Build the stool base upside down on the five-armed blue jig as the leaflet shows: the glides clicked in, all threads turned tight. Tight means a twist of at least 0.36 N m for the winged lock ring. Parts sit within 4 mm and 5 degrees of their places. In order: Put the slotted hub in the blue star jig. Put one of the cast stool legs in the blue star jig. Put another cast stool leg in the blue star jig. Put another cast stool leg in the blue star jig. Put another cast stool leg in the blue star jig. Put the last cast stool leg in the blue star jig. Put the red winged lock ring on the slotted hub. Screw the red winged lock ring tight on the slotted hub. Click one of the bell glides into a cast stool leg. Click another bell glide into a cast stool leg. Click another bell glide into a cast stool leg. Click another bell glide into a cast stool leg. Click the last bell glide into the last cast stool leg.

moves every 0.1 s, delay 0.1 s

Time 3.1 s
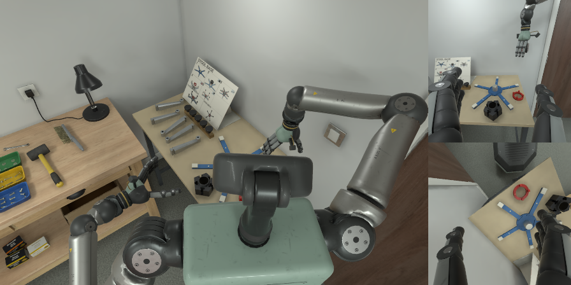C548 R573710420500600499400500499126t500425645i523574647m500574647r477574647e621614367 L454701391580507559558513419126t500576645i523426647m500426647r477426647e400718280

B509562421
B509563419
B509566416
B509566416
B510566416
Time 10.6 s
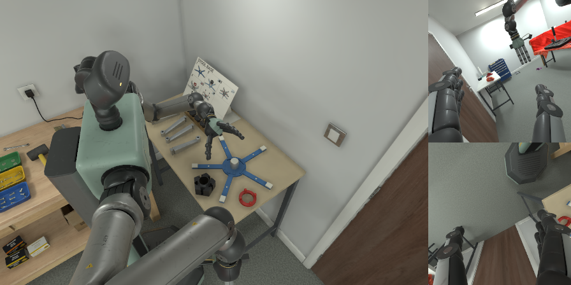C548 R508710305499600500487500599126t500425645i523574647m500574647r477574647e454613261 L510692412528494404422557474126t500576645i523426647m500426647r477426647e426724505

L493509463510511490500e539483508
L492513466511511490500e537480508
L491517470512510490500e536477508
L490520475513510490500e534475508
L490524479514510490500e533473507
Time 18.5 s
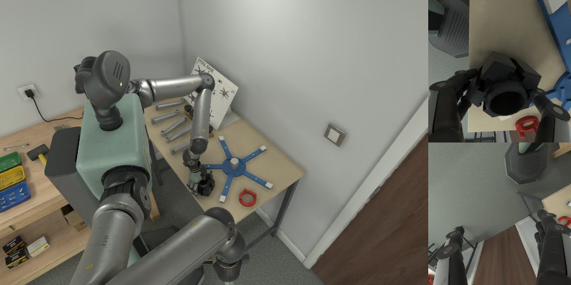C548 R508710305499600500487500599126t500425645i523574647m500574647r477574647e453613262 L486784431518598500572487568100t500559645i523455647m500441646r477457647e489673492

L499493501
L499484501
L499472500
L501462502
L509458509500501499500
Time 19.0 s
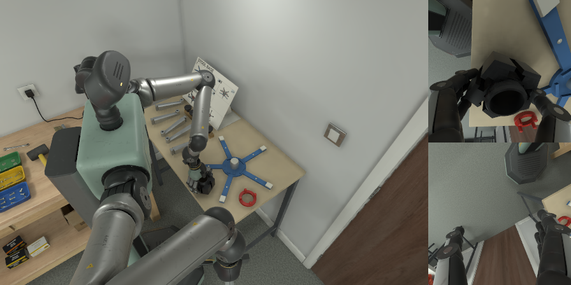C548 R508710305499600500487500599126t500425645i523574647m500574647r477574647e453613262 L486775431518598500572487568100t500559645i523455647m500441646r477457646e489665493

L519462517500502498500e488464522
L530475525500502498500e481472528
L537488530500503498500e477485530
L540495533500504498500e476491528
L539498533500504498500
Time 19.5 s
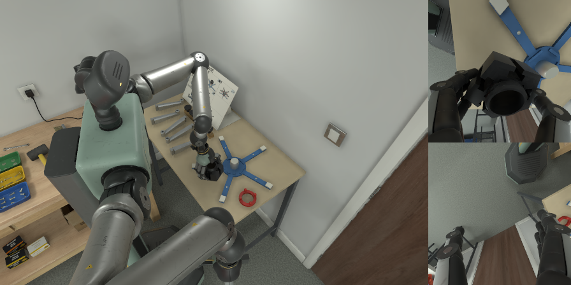C548 R508710305499600500487500599126t500425645i523574647m500574647r477574647e453613262 L501762443521598499574485565100t500559644i523455647m500441646r477457646e479653508

L539499533501503499500
L539501532501503501500
L535505529500503502500
L529508525500503502500e499501501
L519509517
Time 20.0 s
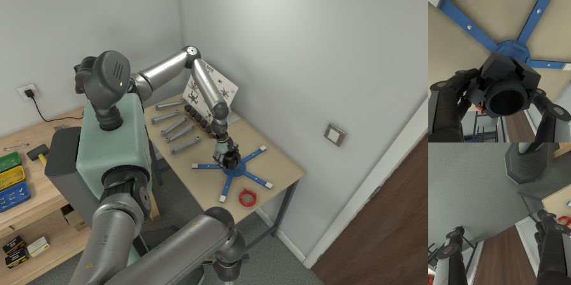C548 R508710305499600500487500599126t500425645i523574647m500574647r477574647e453613262 L522764460519598498579486560100t500559644i523455647m500441646r477457646e474653513

L509508509
L502505503
hold
L499499500
hold
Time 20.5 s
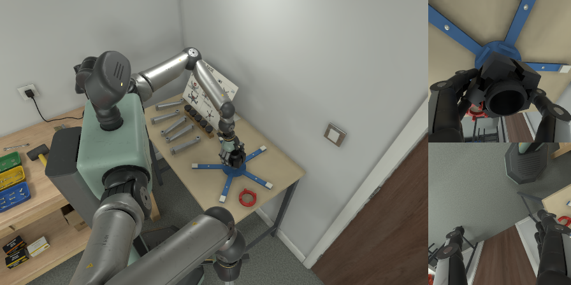C548 R508710305499600500487500599126t500425645i523574647m500574647r477574647e453613262 L526767464519598498579486559100t500559644i523455647m500441646r477457646e474654513

hold
hold
L500501501501501502500
L501504502502502504500
L500506502502501503500
L499507500
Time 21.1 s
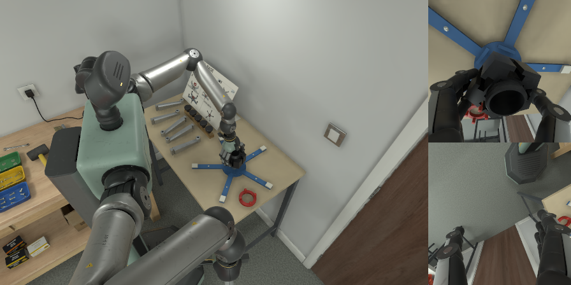C548 R508710305499600500487500599126t500425645i523574647m500574647r477574647e453613262 L527769464515599500581488558100t500559644i523455647m500441646r477457646e477655510

L499510500
L498513501
L499516500
L499517500
L499513500
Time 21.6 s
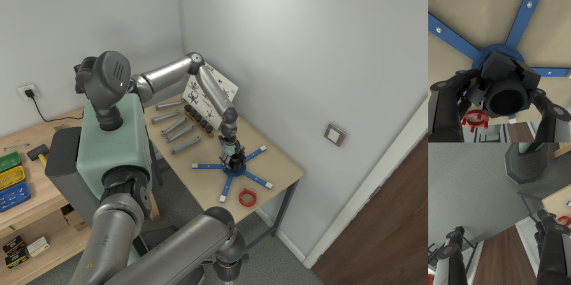C548 R508710305499600500487500599126t500425645i523574647m500574647r477574647e453613262 L527777464515599501581488558099t500559644i523455647m500441646r477457646e478660509

L499509500
L499507500
L499505500
L499502500
hold
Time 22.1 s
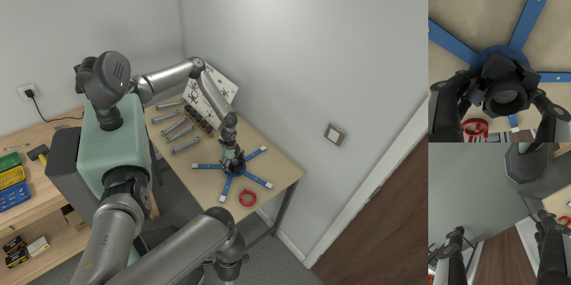C548 R508710305499600500487500599126t500425645i523574647m500574647r477574647e453613262 L527781464515599501581487558100t500559644i523455647m500441646r477457646e479663508

hold
L499502500t500473501i500518498m500522501r500514499
L499501500t500491501i500506500m500507501r500505500
Lt500501500i500499500m500499500r500499500
hold
Li500499500m500499500r500499500
Lt500500501
Lt500502500i500498500m500498500r500497500
Lt500504500i500491500m500494500r500491500
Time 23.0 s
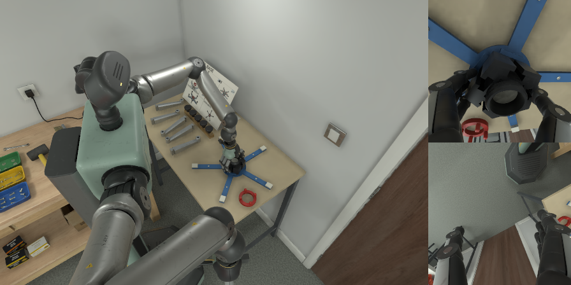C548 R508710305499600500487500599126t500425645i523574647m500574647r477574647e453613262 L527782464515599501581487558106t500563644i523452647m500438646r477455646e479663508

Lt500506500i500483499m500491500r500483500
Lt500508500i500478498m500490500r500483500
Lt500508500i500480498r500486500
Lt500504501i500493500r500492500
Lt500500501i500501501
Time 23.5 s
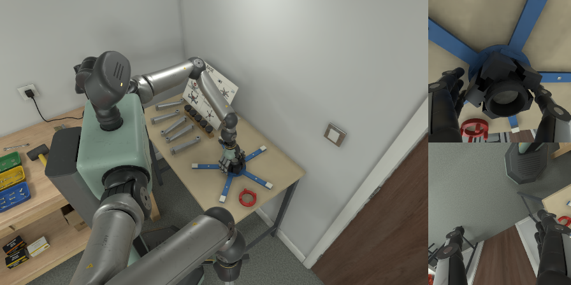C548 R508710305499600500487500599126t500425645i523574647m500574647r477574647e453613262 L527782464515599501581488558126t500572644i523428645m500426646r477433647e479663508

Lt500498501
Lm500501501
Lt500499500m500502500
Lm500503500
Lm500503500
Lm500503500
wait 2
L499489500
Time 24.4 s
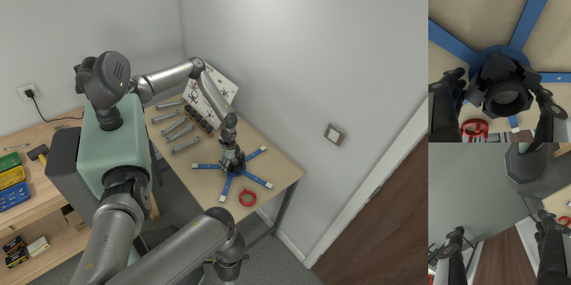C548 R508710305499600500487500599126t500425645i523574647m500574647r477574647e453613262 L527782464515599501581488558120t500570645i523431646m500432647r477432647e479663508

L498478501t500499500i500502500m500502500r500501500e498484504
L496466504500499500500t500495500i500506500m500505500r500505500e495477506
L492459508501497500500t500492500i500509500m500508500r500508500e489475510
L482464519501493500500t500490500i500510500m500510500r500510500e479480519
L470477530501489500500t500491500i500510500m500511500r500510500e470487525
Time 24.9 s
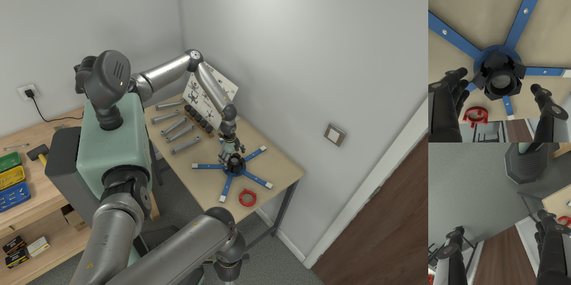C548 R508711305499600500487500599126t500425645i523574647m500574647r477574647e453613262 L525766466515599501579487560107t500564645i523439647m500438647r477439647e473652514

L466487537501486499500t500493500i500511500m500511500r500511500e465494527
L463497539501484499500t500494500i500511500m500511500r500511500e457509530
L464498539501484499500t500494500i500511500m500511500r500511500
L463499539501485499500t500493500i500511500m500511500r500511500
L464498538501485499500t500492500i500512500m500512500r500512500
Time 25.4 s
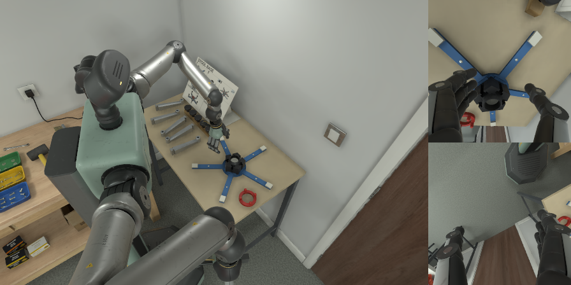C548 R508710306499600500487500599126t500425645i523574647m500574647r477574647e453613261 L506762487516598507559485579081t500554645i523455647m500455647r477455647e449654530

L463498537501485499500t500491500i500511500m500511500r500512500e449511518
L462498537502484498500t500490500i500505500m500505500r500505500e446512515
L461498536501484498500t500490500i500504500m500505500r500505500
L461499535501485499500t500490500
L461500535501485499500t500490500r500502500
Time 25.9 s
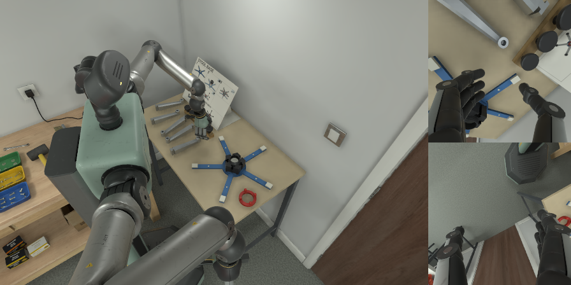C548 R508710306499600500487500599126t500425645i523574647m500574647r477574647e453613261 L485761508515598514532482593057t500542646i523466647m500466647r477466647e418659537

L461499534500485499500t500493498i500506499m500505499r500505499
L460499533500485499500t500499500i500501500m500501500r500501500
L459500532500484499500t500498500m500499500
L458501531500484499500r500498500e446511485
L458501531500485499500e449512481
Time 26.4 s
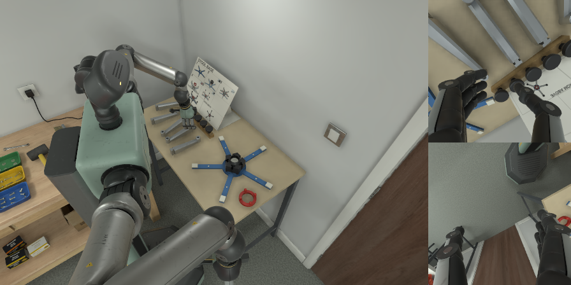C548 R508710306499600500487500599126t500425645i523574647m500574647r477574647e454613262 L463761526512598518504482598048t500535645i523469646m500469646r477469647e386664532

L458501530500485499500
L457501529500485500500
L456501529500485500500
L455501529500485500500e464506476
L456501528500485499500
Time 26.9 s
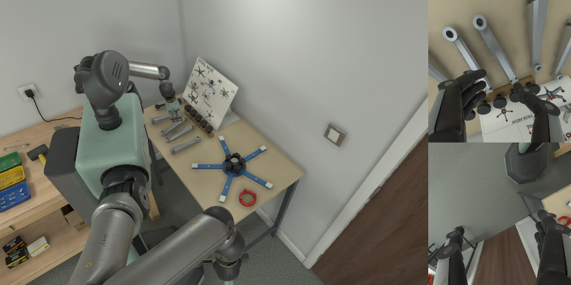C548 R508710306499600500487500599126t500425645i523574647m500574647r477574647e454613262 L442762541509598520478482596048t500534645i523468647m500468646r477468647e367666523

L456503528500484499500
L457506527500485500500e479502482
L465515523500488500500e488506488
L474524517500490500500e493507493
L485524510
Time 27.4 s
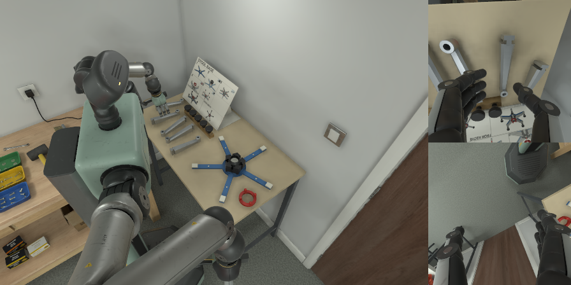C548 R507710305499600500487500599126t500425645i523574647m500574647r477574647e454613262 L417767557504598521452483586048t500534645i523468647m500468646r477468647e354670512

L495519504501498500500
L500510500
L500503499
hold
hold
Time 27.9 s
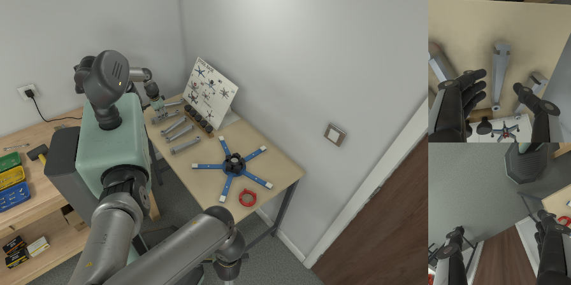C548 R508710306499600500487500599126t500425645i523574647m500574647r477574647e454613262 L415774559503598522449483584048t500534645i523468647m500468646r477468647e355671512

hold
hold
hold
L500499499
L501499498
hold
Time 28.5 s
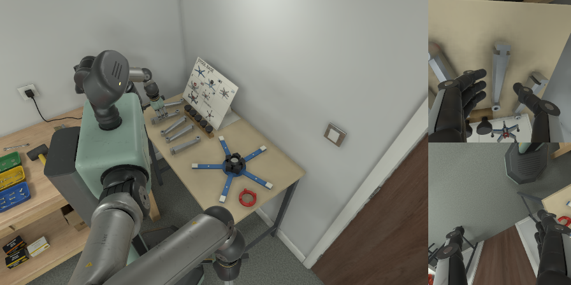C548 R508710306499600500487500599126t500425645i523574647m500574647r477574647e454613262 L415774559503598522449483584048t500534645i523468647m500468646r477468647e355671512

hold
hold
L497505499
L495511498
L495517498e502506500
L497519499501500500500t500498500i500502500m500502500r500502500e503507501
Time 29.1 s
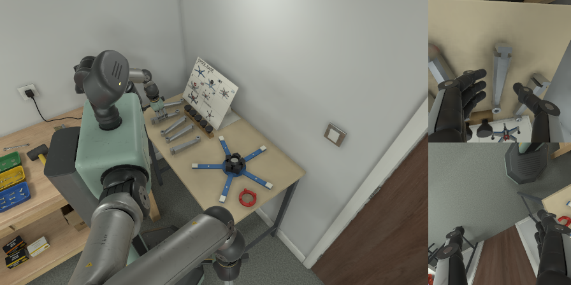C548 R508710306499600500487500599126t500425645i523574647m500574647r477574647e454613262 L414778558503598522449483584048t500534645i523468647m500468646r477468647e355672512

L499517500t500494500i500505500m500505500r500505500e504507502
L499512501t500491500i500508500m500508500r500508500e504505502
L499505500t500489500i500511500m500510500r500511500e502502501
L499501499500500500500t500488500i500512500m500511500r500511500e502501501
Lt500499499i500501500m500501500r500501500e500501500
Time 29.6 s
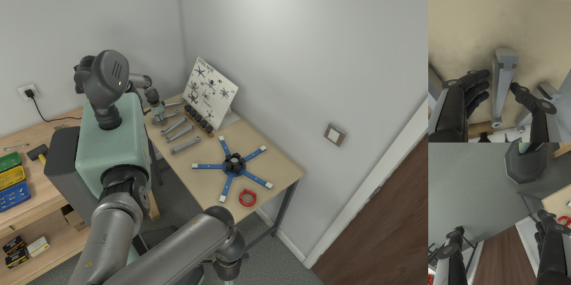C548 R508710306499600500487500599126t500425645i523574647m500574647r477574647e454613262 L413785559502597523449482584030t500525645i523477647m500477647r477477647e356674513

Lt500492497i500502499m500501499r500501499
L500498499t500480491i500508496m500507497r500506497
L500491499t500470485i500515494m500514495r500513495
L499482500i500516494m500515495r500513495
L499470499t500473487i500519493m500518494r500517494
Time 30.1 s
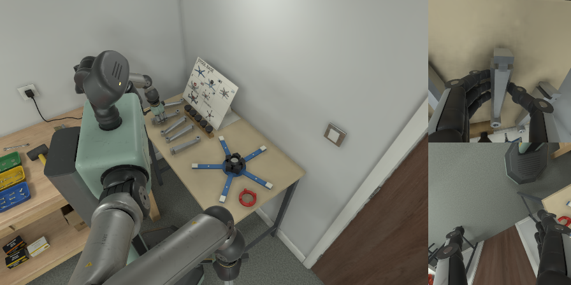C548 R508710306499600500487500599126t500425645i523574647m500574647r477574647e454613262 L413782559502597522449482584023t500520643i523478646m500478646r477479646e356672513

L501459497e493490494
L510456491500503500500e495492496
L521460484500505500500
L532475476499508500500
L541490471499510500500e519499518
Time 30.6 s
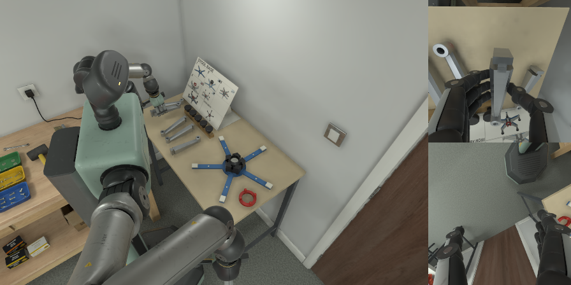C548 R507710305499600500487500599126t500425645i523574647m500574647r477574647e454613262 L420762554504597522453482587023t500520643i523478646m500479646r477479646e355667513

L545496469500510499500e525499521
L544496469500510499500e530488525
L543497468499511499500e534487526
L543498467499511499500e538495524
L544497467499511499500e542498523
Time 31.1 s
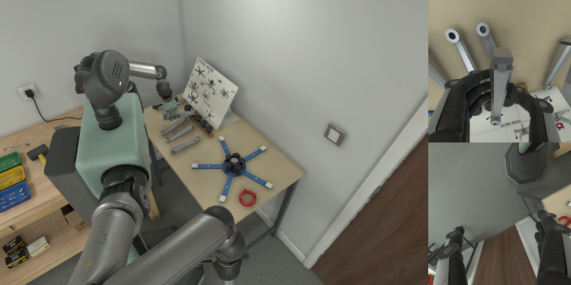C548 R508710306499600500487500599126t500425645i523574647m500574647r477574647e454613262 L444761537509598519471484594023t500520643i523478646m500479646r477479646e372664526

L544496468499511499500e545496522
L543497468499510499500e550496519
L542497467500510499500
L541497466499511499500t500474488i500520493
L541498466499511499500
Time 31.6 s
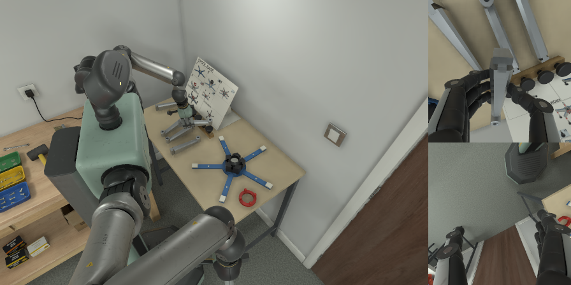C548 R508710306499600500487500599126t500425645i523574647m500574647r477574647e454613262 L469760519513598516490485598023t500520643i523478646m500479646r477479646e401661536

L541498466499511499500
L541498466499511500500
L540498466499510500500
L540498465499510500500e558494491
L540498465498511500500e553494487
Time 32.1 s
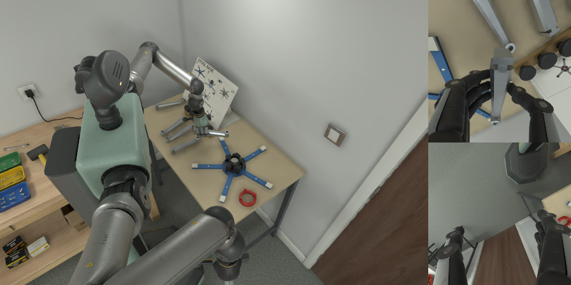C548 R508710306499600500487500599126t500425645i523574647m500574647r477574647e454613262 L492760501516598512510487599023t500520643i523478646m500479646r477480646e433658535

L540498464498511500500e552497485
L539499464498511500500e548499482
L539499464498511500500e547498479
L539500463498511500500
L538500464498511500500
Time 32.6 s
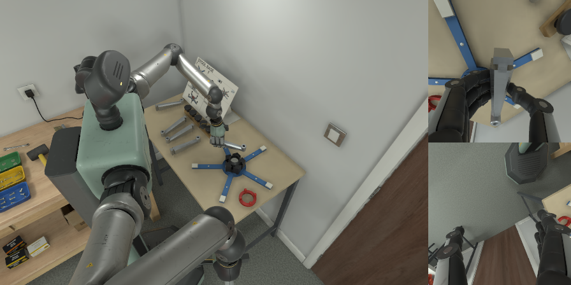C548 R508710305499600500487500599126t500425645i523574647m500574647r477574647e453613262 L515761481516599505531490595023t500520643i523478646m500479646r477480646e460657524

L538500463497511500500
L538500463497511500500
L538500464498511499500t500474489i500519493m500518493e536501468
L537501465498510499500
L533503468498509499500
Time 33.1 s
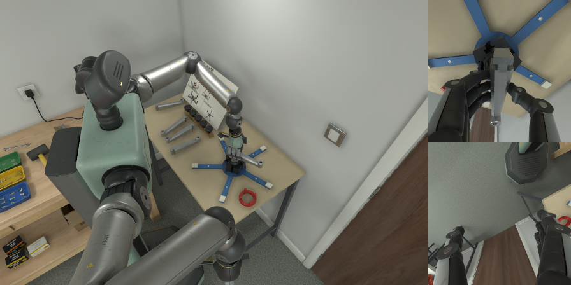C548 R508710305499600500487500599126t500425645i523574647m500574647r477574647e453613262 L537762460516599497550494587023t500520643i523478646m500479646r477480646e480659507

L527508473498508499500
L517511484498505499500
L507511493499502499500
L501506499500501499500
L499501501
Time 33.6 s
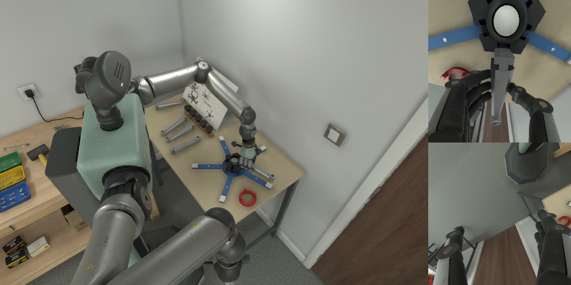C548 R508710305499600500487500599126t500425645i523574647m500574647r477574647e453613262 L548767450516599493558496581023t500521644i523478646m500479646r477480646e486663499

hold
hold
hold
hold
hold
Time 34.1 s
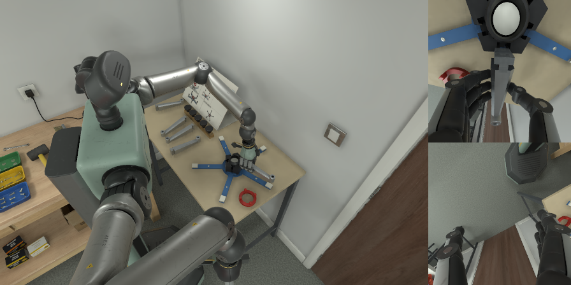C548 R508710305499600500487500599126t500425645i523574647m500574647r477574647e453613262 L548767450516599494558496581023t500521644i523478646m500479646r477480646e486663499

L498498502
hold
hold
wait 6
L498499502500500497500
L498499503500501494500
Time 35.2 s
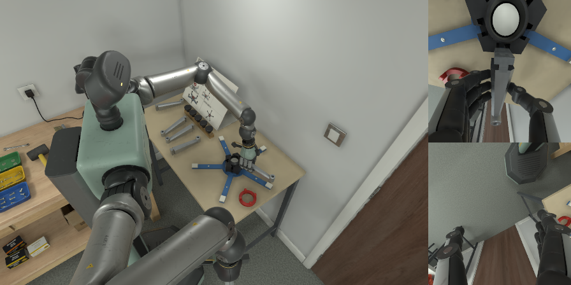C548 R508710305499600500487500599126t500425645i523574647m500574647r477574647e453613262 L548767450517598494558495581023t500521644i523478646m500479646r477480646e486663500

L497501503
L498502501499500498500
L498503501
L498503501
L498503501
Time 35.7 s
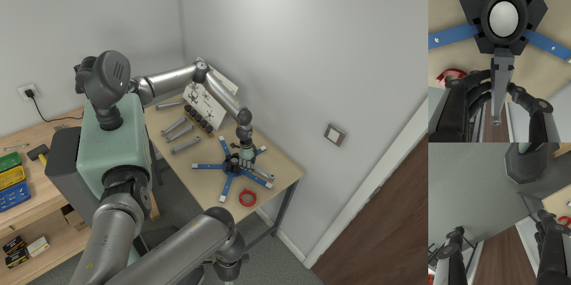C548 R508710305499600500487500599126t500425645i523574647m500574647r477574647e453613262 L547769451521597493558493581023t500521644i523478646m500479646r477480646e484664502

L498503501
L498503501500500500500
L497504501
L498504500500500500500
L499505500
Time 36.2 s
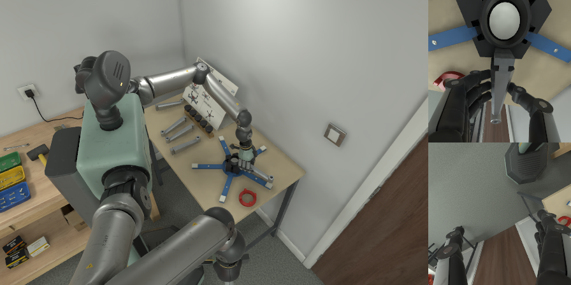C548 R508710305499600500487500599126t500425645i523574647m500574647r477574647e453613262 L547772452521598494559493581023t500521644i523479646m500479646r477480646e484666501

hold
hold
L499498501
L499498501500500500500r500517493
hold
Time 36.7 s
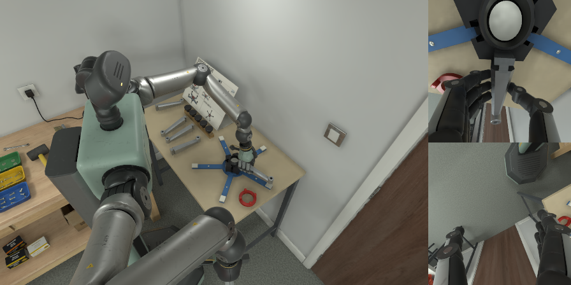C548 R508710305499600500487500599126t500425645i523574647m500574647r477574647e453613262 L547773452521598494559493581023t500521644i523479646m500479646r477480646e485666501

L499499500
L499503500499500499500
L498506500498500498500
L499509501
L499510500e503505495
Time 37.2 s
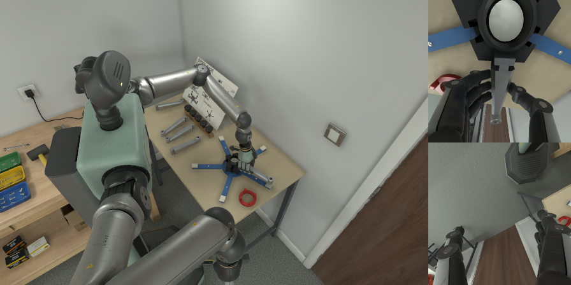C548 R508710305499600500487500599126t500425645i523574647m500574647r477574647e453613262 L547775452522597493558493581023t500521644i523479646m500480646r477481646e484668501

L499510500
L499508500500500500500
L499506500
L499504500501500501500t500480492i500514495m500513495r500512495
L499502500t500493498i500505499m500505499r500504499
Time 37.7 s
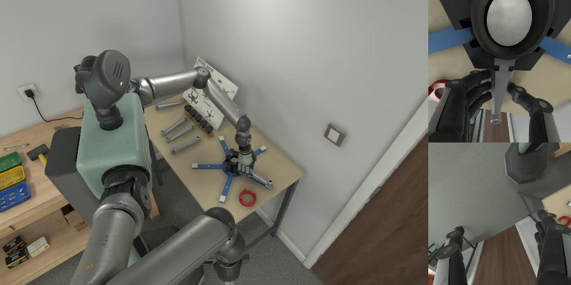C548 R508710305499600500487500599126t500425645i523574647m500574647r477574647e453613261 L547780452521598493559493581023t500521644i523479646m500480646r477481646e485670499

Lt500501500i500499500m500499500r500499500
hold
Li500499500m500499500r500499500
Lt500501500i500499500m500499500r500499500
Lt500502500i500497500m500497500r500497500
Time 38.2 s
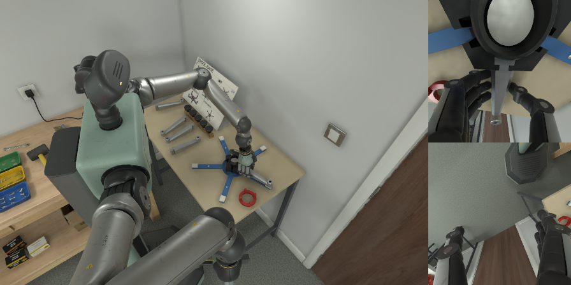C548 R508710305499600500487500599126t500425645i523574647m500574647r477574647e453613261 L547781451520598494559493581027t500523644i523477646m500478646r477479646e485670499

Lt500508500i500493500m500492500r500493500
Lt500510500i500492500r500492500
Lt500507500i500495500
hold
hold
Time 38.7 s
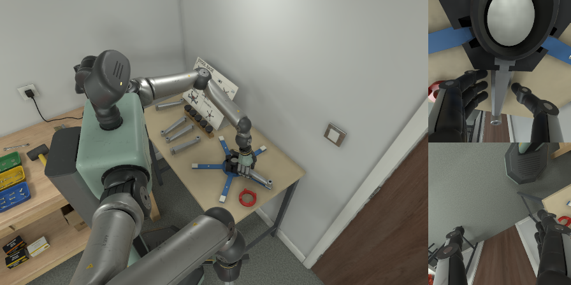C548 R508710305499600500487500599126t500425645i523574647m500574647r477574647e453613261 L547781451520598494559493581044t500532645i523469646m500470646r477470646e485670499

Lm500499500
hold
Lr500499500
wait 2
L499490501t500501500i500499500m500499500r500499500
L498478501
L496466503500498499500
L490460507500497500500
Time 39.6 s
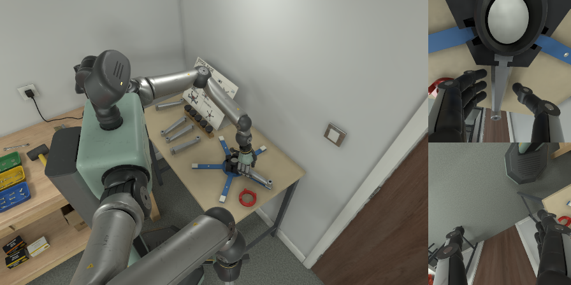C548 R508710305499600500487500599126t500425645i523574647m500574647r477574647e453613261 L546775452521598494558493581046t500533644i523469646m500469646r477469646e484666501

L479465517500492500500
L467477526501488499500e477485527
L461488531501486499500e472491530
L459494532500484499500e469495530
L457498533500484499500
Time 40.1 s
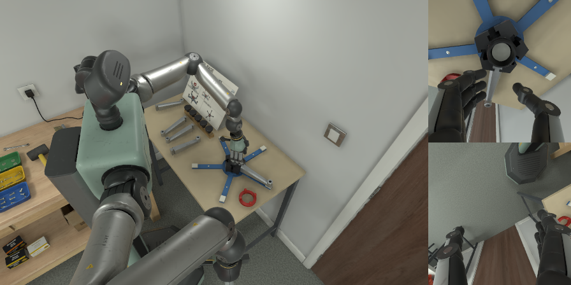C548 R508710305499600500487500599126t500425645i523574647m500574647r477574647e453613262 L532761463523597499541491591046t500533644i523469646m500469646r477469646e470659517

L458498533500484499500
L458499532500484499500
L459499532500484498500
L458499532500484498500
L458500532500485498500
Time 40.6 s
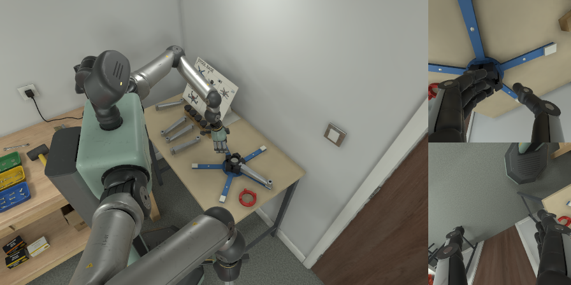C548 R508710305499600500487500599126t500425645i523574647m500574647r477574647e453613261 L509761481525597506511491599046t500533644i523469646m500469646r477469646e447660531

L458500531499485498500
L458500532499484498500
L459500531499484498500
L459501532499485498500
L459502532499485498500
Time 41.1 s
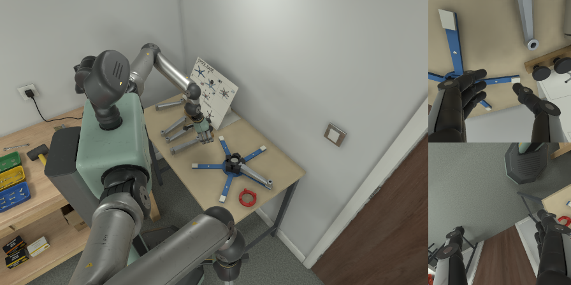C548 R508710306499600500487500599126t500425645i523574647m500574647r477574647e454613262 L486761499526596512481493598046t500533644i523469646m500469646r477469646e415661537

L459502531498485498500
L458502531498485498500
L459502532498484497500e434503481
L460504531498485497500
L461507530498485497500
